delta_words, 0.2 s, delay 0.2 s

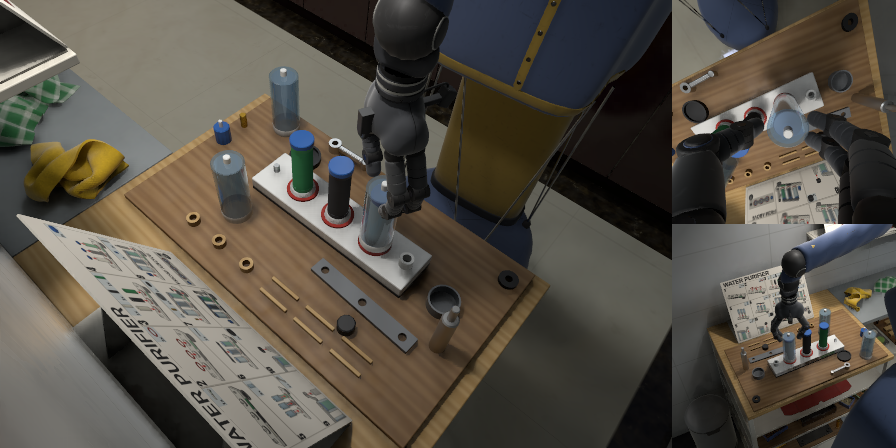R 93 569 478, 1 100 -1, 36 -1 -93, 55, tips 0 -38 176, 15 40 178, -15 40 178. Camera 760, 3 82 58, 100 -4 0

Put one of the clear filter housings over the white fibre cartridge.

R left 1 up 2 near 1 ccw 44 close 1t500500500i500500500m500498499
